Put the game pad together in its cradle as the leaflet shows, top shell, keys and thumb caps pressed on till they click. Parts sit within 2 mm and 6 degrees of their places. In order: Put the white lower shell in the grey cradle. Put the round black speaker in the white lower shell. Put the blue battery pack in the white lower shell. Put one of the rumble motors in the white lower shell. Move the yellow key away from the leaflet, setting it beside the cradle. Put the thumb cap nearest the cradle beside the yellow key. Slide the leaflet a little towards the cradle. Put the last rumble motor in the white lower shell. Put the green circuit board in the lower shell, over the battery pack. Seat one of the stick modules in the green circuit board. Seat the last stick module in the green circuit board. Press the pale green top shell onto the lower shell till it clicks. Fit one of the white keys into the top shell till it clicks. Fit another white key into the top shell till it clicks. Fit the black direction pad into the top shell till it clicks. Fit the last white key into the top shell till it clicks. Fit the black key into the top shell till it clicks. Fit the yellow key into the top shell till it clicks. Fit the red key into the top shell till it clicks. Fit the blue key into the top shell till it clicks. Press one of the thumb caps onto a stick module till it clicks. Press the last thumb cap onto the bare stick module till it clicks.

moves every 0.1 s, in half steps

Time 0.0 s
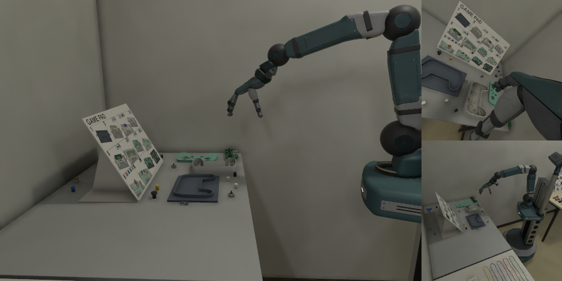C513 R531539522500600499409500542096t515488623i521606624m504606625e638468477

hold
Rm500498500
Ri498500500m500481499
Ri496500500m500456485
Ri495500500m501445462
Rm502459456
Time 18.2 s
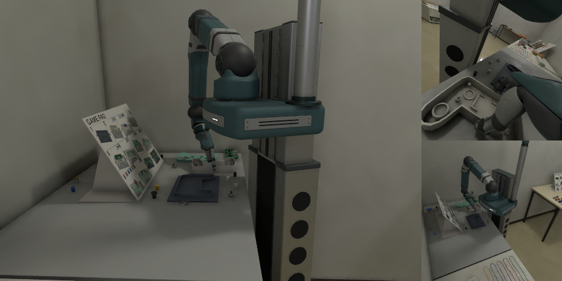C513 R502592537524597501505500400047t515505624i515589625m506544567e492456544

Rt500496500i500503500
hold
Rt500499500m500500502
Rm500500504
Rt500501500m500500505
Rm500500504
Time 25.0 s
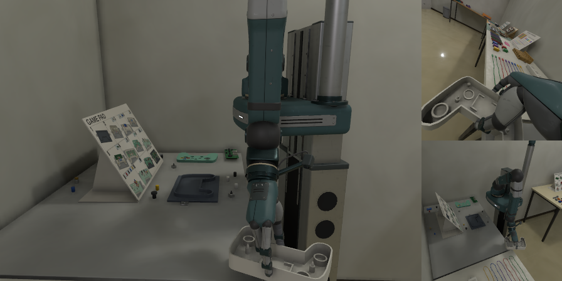C513 R529583370521597489452500412045t515506625i515587625m506545563e531445413

B435504438
B432504434
B431504433
B430504432
B431504432
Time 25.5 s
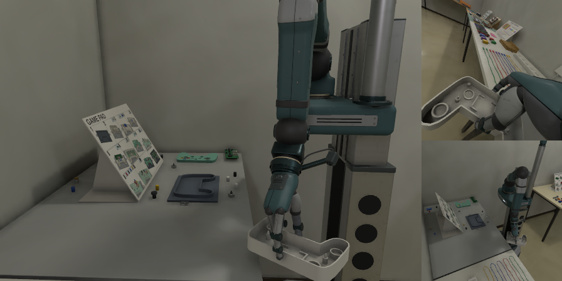C513 R539583380517597484432500427045t515506625i515587625m506545563e551445421

B433504434
B435504436
B440504442
B445503447
B451503454
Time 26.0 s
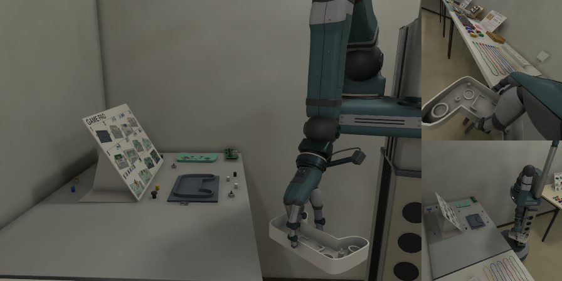C513 R549583387513597481418500443045t515506625i515587625m506545563e571445424

R500500500 B458502460
Rt502526497 B466502468
B475501477
B484501486
R500500500 B493501493
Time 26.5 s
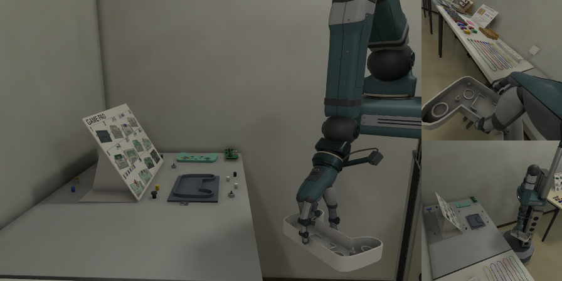C513 R557583389511597479411500454045t516506624i515587625m506545563e581445423

B503501492
B515500483
B528500468
B539499455
B549498445
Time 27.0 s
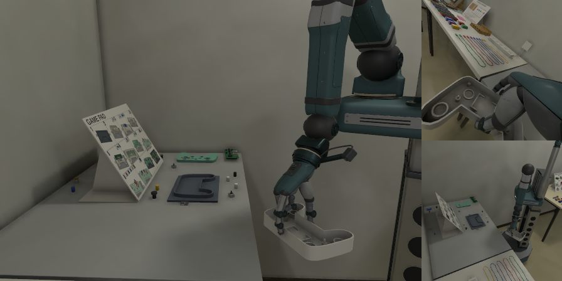C513 R543583401509597479408500461045t516506624i515587625m506545563e570445433

R498498502 B556497438
B562496433
B564496431
B566495431
R502500502 B563496434
